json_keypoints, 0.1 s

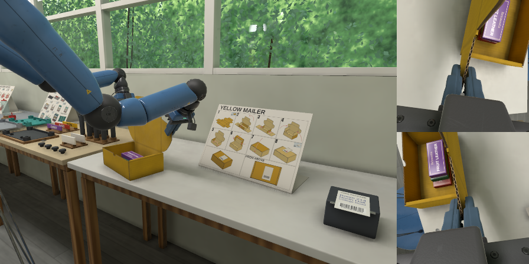R 612 -196 181, 9 65 -76, 98 -17 -4, 9. L 667 126 189, -8 -43 -90, -99 13 3, 9. Base. Camera -90 -871 405, 78 59 -23, 61 -79 1
{"right": {"points": [601.9, -273.8, 271.9, 598.0, -193.7, 181.5, 626.4, -198.7, 180.5]}, "left": {"points": [677.0, 176.8, 297.2, 652.6, 127.7, 189.5, 681.5, 123.8, 188.7]}, "base": [0.0, 0.0, 0.000]}

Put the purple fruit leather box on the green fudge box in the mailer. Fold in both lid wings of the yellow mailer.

{"right": {"points": [602.0, -274.7, 271.0, 602.6, -195.0, 180.8, 622.3, -198.6, 180.0]}, "left": {"points": [676.7, 176.2, 296.4, 656.7, 126.4, 188.7, 676.5, 123.7, 188.1]}, "base": [0.1, 0.0, 0.000]}
